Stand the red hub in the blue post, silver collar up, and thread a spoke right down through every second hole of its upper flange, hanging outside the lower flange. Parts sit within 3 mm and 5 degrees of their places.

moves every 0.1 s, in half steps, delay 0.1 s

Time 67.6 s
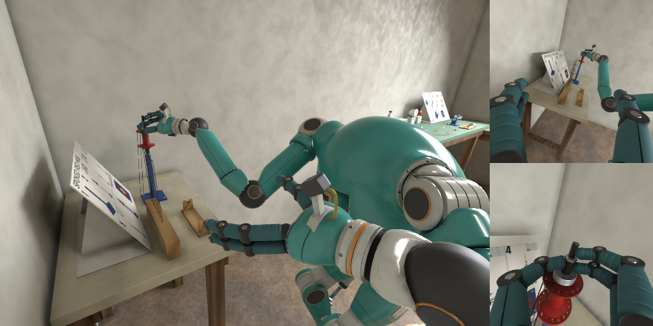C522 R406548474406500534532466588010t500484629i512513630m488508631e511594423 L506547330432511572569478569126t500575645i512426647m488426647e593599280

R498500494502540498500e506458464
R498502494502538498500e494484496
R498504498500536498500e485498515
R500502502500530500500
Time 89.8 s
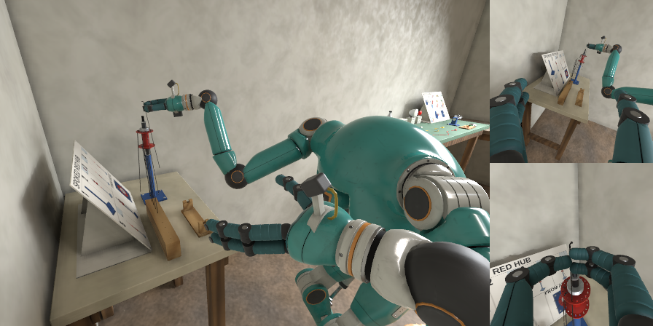C522 R411536471401513495495501600000t500492629i512505630m488505631e497590449 L506547330432511572569478569126t500575645i512426647m488426647e593599280

R506564498500500502500
R506546498
R504530498
R502514498
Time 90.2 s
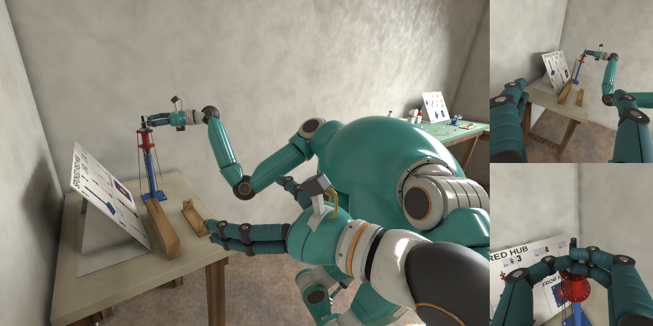C522 R412548471401512495495501600000t500492629i512505630m488505631e504601448 L506547330432511572569478569126t500575645i512426647m488426647e593599280

R500504500
hold
hold
Rt500501500
R500496500t500501500i500499500
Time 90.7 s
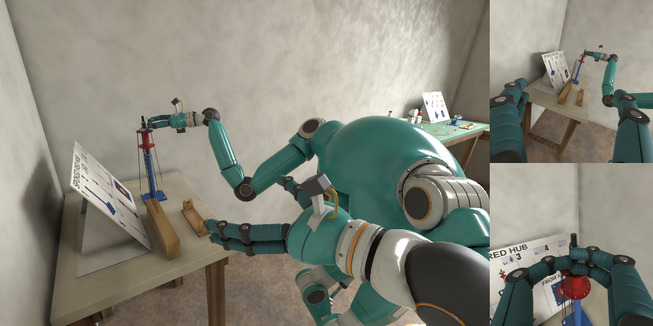C522 R413549471401512495495501600000t500492629i512505630m488505631e505602447 L506547330432511572569478569126t500575645i512426647m488426647e593599280

Rt500498500i500502500m500502500
R500496500t500497500i500503500m500503500
R508500498t500495500i500505500m500505500
R520502493502500502500t500494500i500508500m500509500
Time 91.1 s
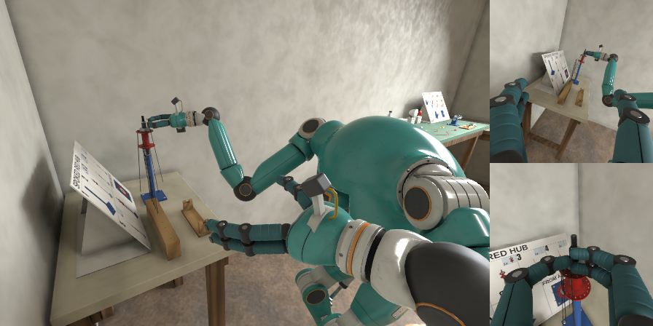C522 R413549471401512495495501600000t500491629i512507630m488506631e505602448 L506547330432511572569478569126t500575645i512426647m488426647e593599280

R531508477502502502500
R538512458500506502500
R541518436500508504500
R544520420502508506500
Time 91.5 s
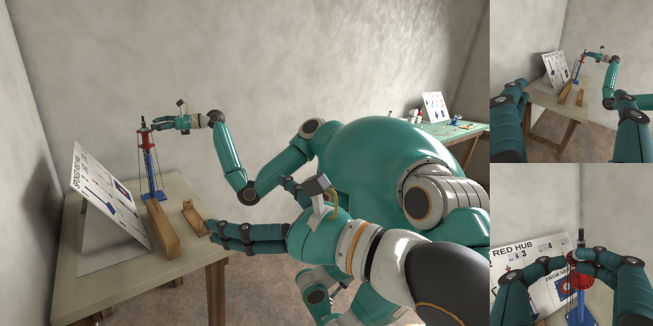C522 R419550466401511497497500600012t500485629i512514630m488514631e509606443 L506547330432511572569478569126t500575645i512426647m488426647e593599280

R544522414502510504500
R546522412502510504500e577526434
R546522412502510506500e574534463
R544524414502510506500e566540491
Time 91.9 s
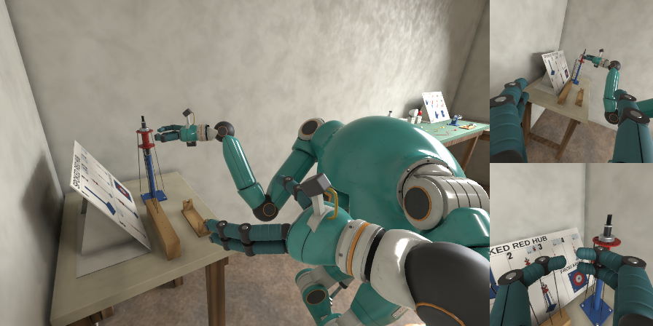C522 R429554449400507504504499600013t500485629i512514631m488515631e524612428 L506547330432511572569478569126t500575645i512426647m488426647e593599280

R534530414502510506500e556538509
R524536415502510506500e545534518
R510542424502508504500e527528523
R495540438502506504500e507520528
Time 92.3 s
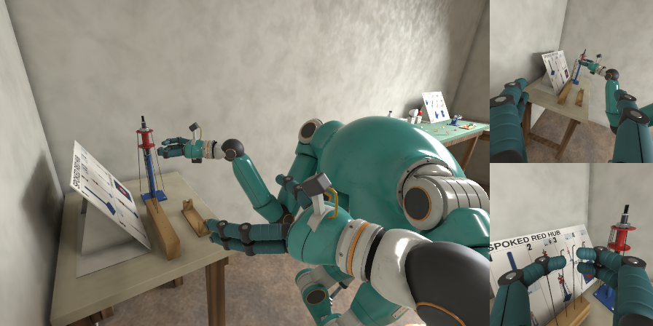C522 R437561430401503512512499599013t500485629i512514631m488515631e537620428 L506547330432511572569478569126t500575645i512426647m488426647e593599280

R480532463e486510531
R469518483500502502500e479500521
R468508496e478494509
R474500503e482494505
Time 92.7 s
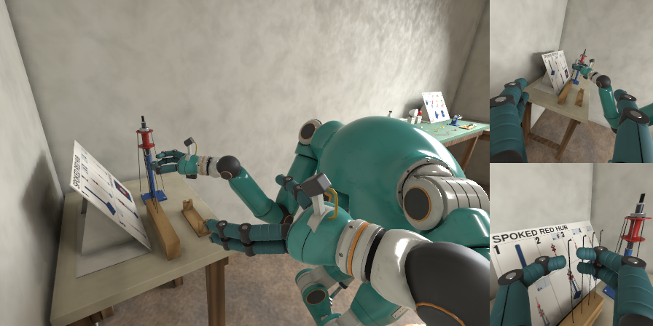C522 R433567421401500515515498599013t500485629i512514631m488515631e536622434 L506547330432511572569478569126t500575645i512426647m488426647e593599280

R486500503
R496500502
hold
hold
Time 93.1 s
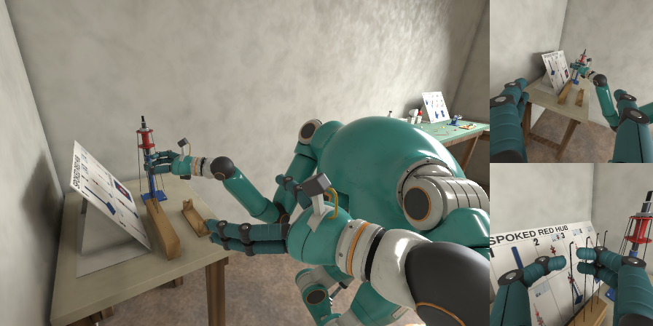C522 R430567422401500516516498599013t500485629i512514631m488515631e533621434 L506547330432511572569478569126t500575645i512426647m488426647e593599280

Rt500505500i500496500m500496500
Ri500495500m500495500
Rt500505500i500495500m500495500
Rt500504500i500495500m500495500
Rt500503500i500495500m500495500
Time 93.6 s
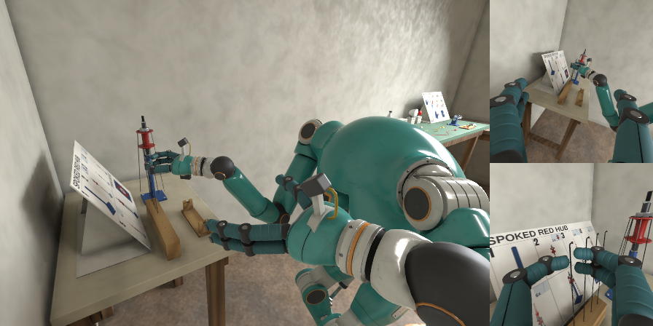C522 R430567422401500515515498599004t500489629i512510631m488511631e533621434 L506547330432511572569478569126t500575645i512426647m488426647e593599280

Rt500503500i500495500m500495500
Rt500499500i500499500m500499500
Rt500502499i500498499m500498499
Rt500503498i500498498m500498498
